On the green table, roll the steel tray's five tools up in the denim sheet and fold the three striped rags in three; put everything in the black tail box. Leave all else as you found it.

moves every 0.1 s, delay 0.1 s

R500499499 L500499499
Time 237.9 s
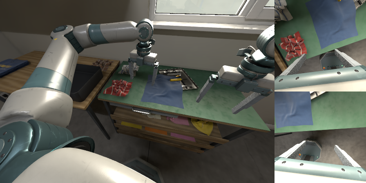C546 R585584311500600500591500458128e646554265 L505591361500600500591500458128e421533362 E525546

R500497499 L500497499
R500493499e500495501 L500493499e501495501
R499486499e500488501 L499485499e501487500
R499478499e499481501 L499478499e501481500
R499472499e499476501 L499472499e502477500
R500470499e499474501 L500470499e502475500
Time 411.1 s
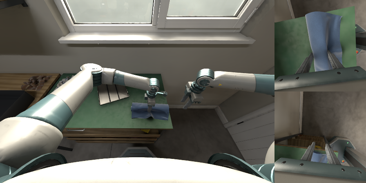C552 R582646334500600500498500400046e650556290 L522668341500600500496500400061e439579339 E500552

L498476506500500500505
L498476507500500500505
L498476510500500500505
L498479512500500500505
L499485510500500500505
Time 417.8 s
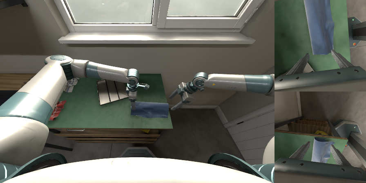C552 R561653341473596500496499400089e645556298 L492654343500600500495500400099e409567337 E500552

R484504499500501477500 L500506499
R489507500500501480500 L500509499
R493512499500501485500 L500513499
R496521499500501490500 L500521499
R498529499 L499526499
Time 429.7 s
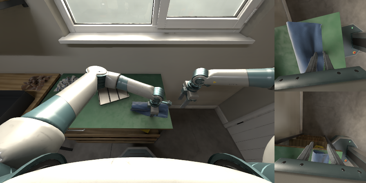C552 R580649339500600500495500400061e646550297 L526671326500600500493500400019e445582338 E500552

L499502498500500500494
hold
L499501498500500500493
L499501498500500500493
L499502498500500500495
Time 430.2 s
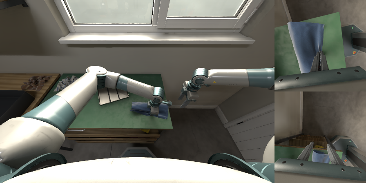C552 R580649339500600500495500400061e646550297 L526671326500600501493501400004e445582338 E500552

hold
hold
hold
L499501498
hold
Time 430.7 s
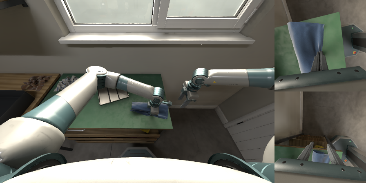C552 R580649339500600500495500400061e646550297 L526671326500600501493501400002e445582337 E500552

hold
L499494498
L498488497
L498479498
L498472499
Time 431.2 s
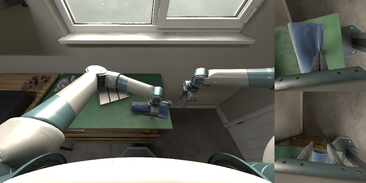C552 R580649339500600500495500400061e646550297 L526668326500600501493501400002e444581338 E500552

L499471501
L499472503
L499478503
L499483503
hold
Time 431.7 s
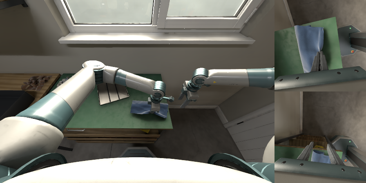C552 R580649339500600500495500400061e646550297 L526658327500600500493500400002e443575340 E500552

L499494500
hold
hold
hold
hold
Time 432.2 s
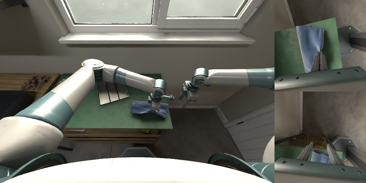C552 R580649339500600500495500400061e646550297 L526657327500600500493500400002e443574340 E500552

hold
hold
hold
hold
hold
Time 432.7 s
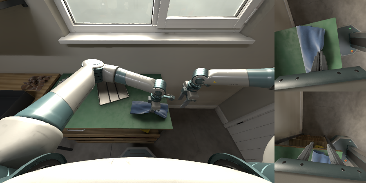C552 R580649339500600500495500400061e646550297 L526657327500600500493500400002e443574340 E500552

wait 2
L499491502
L500481506500499499500
L500469513
L500462519
L500461525499499500500
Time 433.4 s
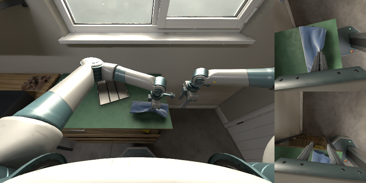C552 R580649339500600500495500400061e646550297 L526651330500600500494500400002e442569341 E500552

L501463529
L501467535e499477503
L500471540500499500500e501477503
L501477543
L501485545
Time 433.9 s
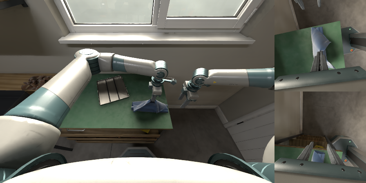C552 R580649339500600500495500400061e646550297 L526637344500600499495499400002e442559342 E500552

R499498499 L501494547
L501502548
L501510548
L501516546
L501521544
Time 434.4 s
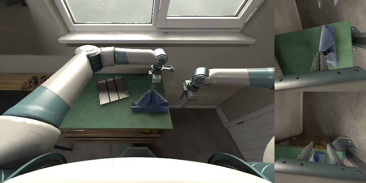C552 R580648339500600500495500400061e646550297 L527636363500600498495498400002e446560342 E500552

L501524540
L500529537e522515495
L500533534
L500538531
L500540528
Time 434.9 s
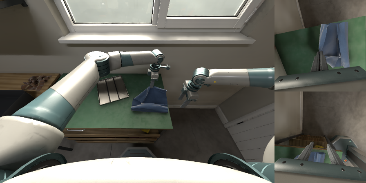C552 R580649339500600500495500400061e646550297 L528646378500600498495498400002e452565340 E500552

L500539523
L500534518
L499527512
L499520508
L499512505
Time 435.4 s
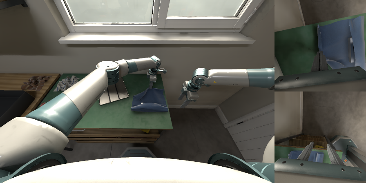C552 R579649339500600500495500400061e646550297 L528662387500600498495498400002e462575337 E500552

hold
hold
hold
hold
hold
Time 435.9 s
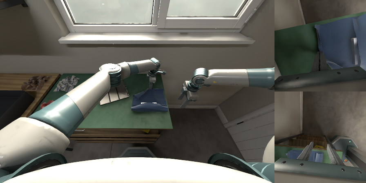C552 R579649339500600500495500400061e646550297 L528666389500600499495499400002e464577336 E500552

hold
hold
hold
hold
hold
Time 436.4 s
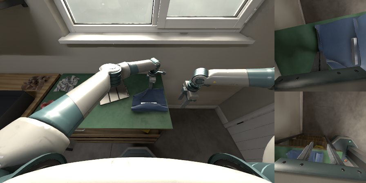C552 R579649339500600500495500400061e646550297 L528666389500600499495499400002e464577336 E500552

hold
hold
hold
hold
hold
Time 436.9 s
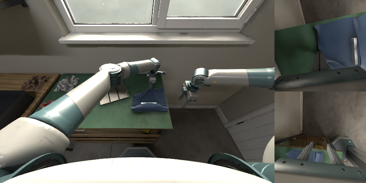C552 R579649339500600500495500400061e646550297 L528666389500600499495499400002e464577336 E500552

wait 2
Le504494500
hold
Le505487501
Le507485501
Le508483501
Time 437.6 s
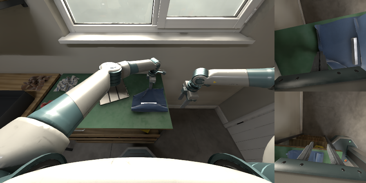C552 R579649339500600500495500400061e646550297 L528666389500600499495499400002e465574336 E500552

L499499500499500500500
L499501501496500500500
L495509498492500501500e537512486
L493513496489499502500e553517475
L498505498492500500500e562517471
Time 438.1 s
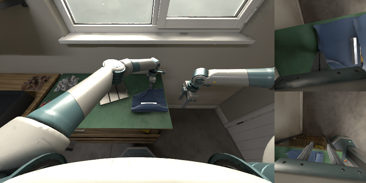C552 R580649339500600500495500400061e646550297 L528667389500600495495495400002e470573335 E500552

L503496501e549514474
L505491501500501498500
hold
hold
hold
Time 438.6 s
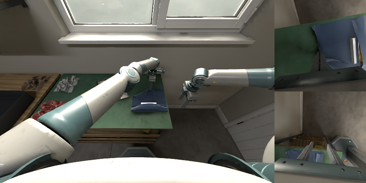C552 R579649339500600500495500400061e646550297 L528668389500599487494487401002e485576328 E500552

hold
hold
L498498496
hold
hold
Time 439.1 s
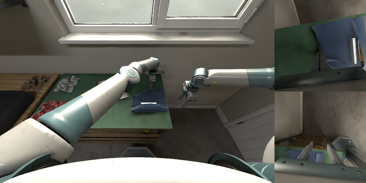C552 R579649339500600500495500400061e646550297 L528668389500599487494487401002e483575329 E500552

hold
hold
L498498497500500500500
hold
L498498496
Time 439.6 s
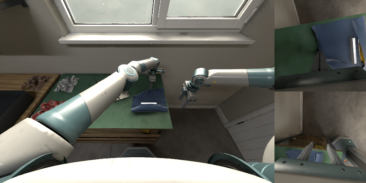C552 R579649339500600500495500400061e646550297 L528668389500599487494487401002e483575329 E500552

hold
hold
hold
hold
hold
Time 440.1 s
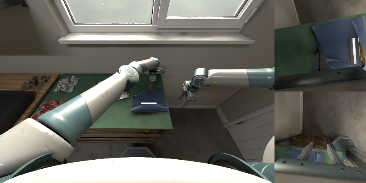C552 R579649339500600500495500400061e646550297 L528668389500599487494487401002e484576329 E500552

L497498497501500500534
hold
hold
hold
hold
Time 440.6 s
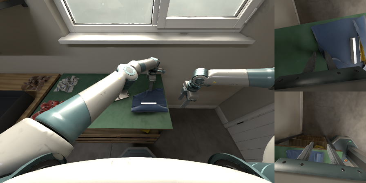C552 R579649339500600500495500400061e646550297 L528668389500599488494488401036e482574330 E500552

hold
hold
L497488501
L496479505501499500500
L494474505503497500500
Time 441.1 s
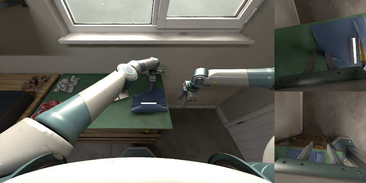C552 R579649339500600500495500400061e646550297 L528667390500599488494488401036e483574330 E500552

L492474499504494501500
L488475494504492500500e454464523
L483478486504489500500e450465521
L478481479504487500500e448464518
L474484473504486500500
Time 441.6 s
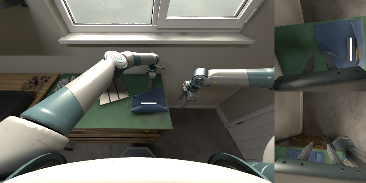C552 R579649339500600500495500400061e646550297 L525658390500600493503493400036e468561337 E500552

L469487466504484500500
L464490461504481500500
L461496458502480500500e457466504
L462502459500481500500e460480502
L466508463499483501500e465495501
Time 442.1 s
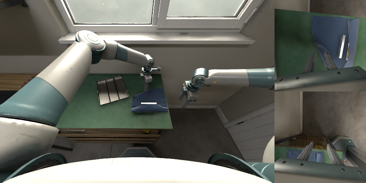C552 R580649339500600500495500400061e646550297 L513654377500600500526500403036e447544342 E500552

L471511468499485501500e471505501
L477511475499488500500e477504500
L482510481499491500500e486503500
L489506488e492503500
L494503493
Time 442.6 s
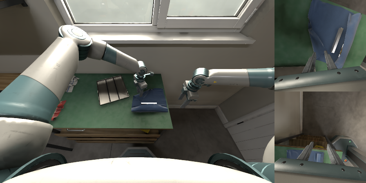C552 R580649339500600500495500400061e647550297 L502657365500600499545499411036e435541342 E500552

L498501497500499500500
L499500498
hold
hold
hold
L502499499500496500500
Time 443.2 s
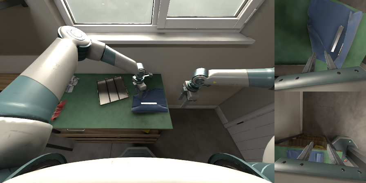C552 R580649339500600500495500400061e646550297 L501659363500600499547499412036e434542342 E500552

L506500499500492500497
L511503500500486500500
L513505500501482500500
L513508499501479500500e513515501
L510510499501480500500e508521501
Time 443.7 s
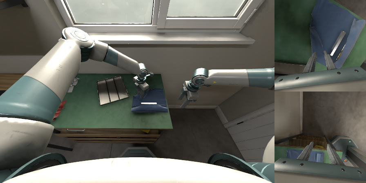C552 R580649339500600500495500400061e646550297 L504660364500600499560499420033e437543342 E500552

L506513499501485500500
L502516499500491500500
L501517499
L500517499
L500515499
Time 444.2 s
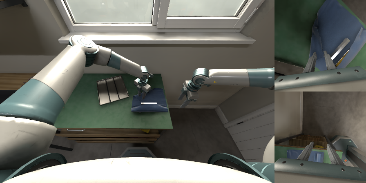C552 R580649339500600500495500400061e646550297 L507666364500600499573500432033e439550342 E500552

L499513498
hold
L499503499
hold
hold
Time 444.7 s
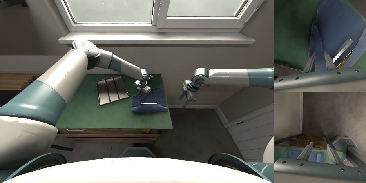C552 R580649339500600500495500400061e646550297 L507670364500600499573500432033e440554342 E500552

L499499499501500500495
hold
hold
hold
L499500499
L499500499500500500495
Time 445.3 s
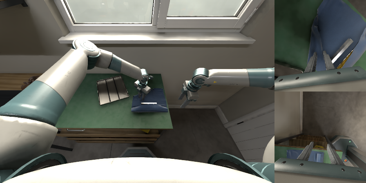C552 R580649339500600500495500400061e646550297 L507670364500600500573500432028e440553342 E500552

hold
hold
hold
L499499499500500500495
hold
hold
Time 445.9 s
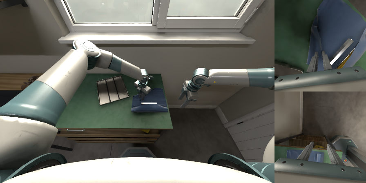C552 R580649339500600500495500400061e646550297 L507670364500600500573500432018e440554342 E500552

hold
L499499500500500500496
hold
hold
hold
hold
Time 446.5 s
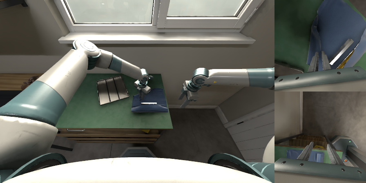C552 R580649339500600500495500400061e646550297 L507670364500600500573500432014e440554342 E500552

hold
L499499499500500499493
L499499499500500499493
hold
L499499499500500500495
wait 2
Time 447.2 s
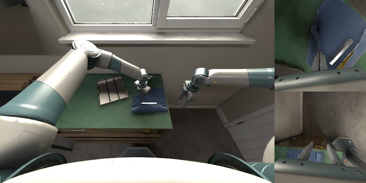C552 R580649339500600500495500400061e646550297 L507670364500600500573500432002e440554342 E500552

hold
hold
hold
L499495500500501500500
L498491501500503500500
L498488502500504500500
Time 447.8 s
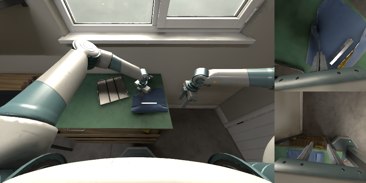C552 R580649339500600500495500400061e646550297 L507669364500600500572500431002e440553342 E500552

L497487502500505500500
L497487502501505500500
L497487502501505500500
L498490501
L499494500500502500500
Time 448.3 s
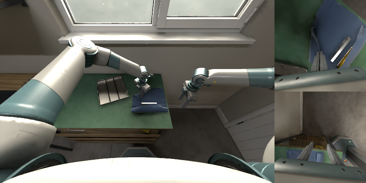C552 R580649339500600500495500400061e646550297 L506665365500600500568501426002e438551342 E500552

hold
L499499499
hold
hold
hold
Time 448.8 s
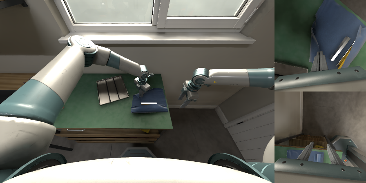C552 R580649339500600500495500400061e646550297 L506664365500600500567500426002e438550342 E500552

L499499499
L499498500500501500500
L497494503500504500500
L495488508500508500500e496496500
L492483514500513499500e494493500
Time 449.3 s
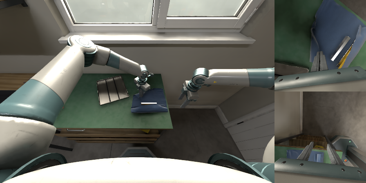C552 R580649339500600500495500400061e646550297 L506663366500600500565500424002e438550342 E500552

L490480518500518499500
L489483522500521499500
L489487523500522500500
L489494525500522500500
L490499525500522500500
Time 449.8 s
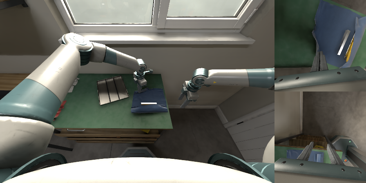C552 R580649339500600500495500400061e646550297 L502658374500600500543500410002e434548342 E500552

L490505525500522500500
L490509525500522500500
L491512525499521500500
L492515523497519499500e514525499
L493518519495517499500
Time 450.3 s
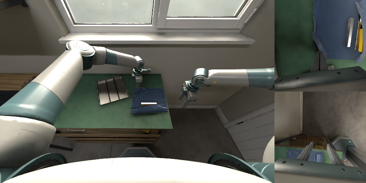C552 R580649339500600500495500400061e646550297 L498661386500600497512497401002e436556342 E500552

L495519515494514499500
L496517511494510499500
L497514507496507499500
L497509504498504500500
hold
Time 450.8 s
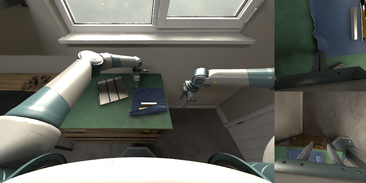C552 R580649339500600500495500400061e646550296 L496668391500599490498490401002e441565341 E500552

L500501499500501500500
hold
hold
hold
hold
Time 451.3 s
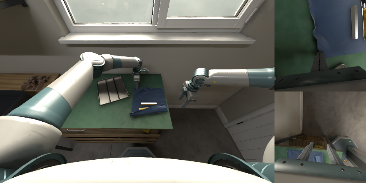C552 R580649339500600500495500400061e646550297 L497669391500599489496489401002e443567341 E500552

hold
hold
hold
hold
hold
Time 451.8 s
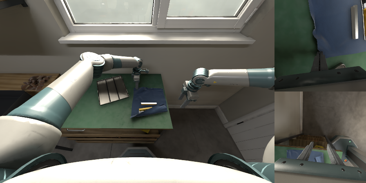C552 R580649339500600500495500400061e646550297 L497669391500599489496489401002e443567341 E500552

hold
hold
hold
hold
hold
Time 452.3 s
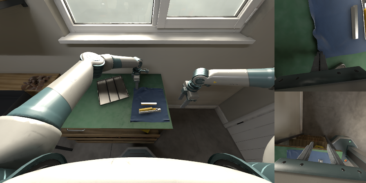C552 R580649339500600500495500400061e646550297 L497669391500599489496489401002e443567341 E500552

hold
hold
hold
hold
hold
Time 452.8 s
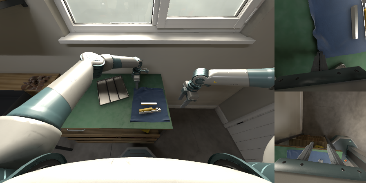C552 R580649339500600500495500400061e646550297 L497669391500599489496489401002e443567341 E500552

hold
hold
hold
hold
hold
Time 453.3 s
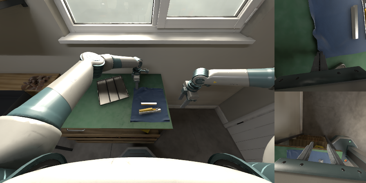C552 R580649339500600500495500400061e646550297 L497669391500599489496489401002e443567341 E500552

hold
hold
hold
hold
hold
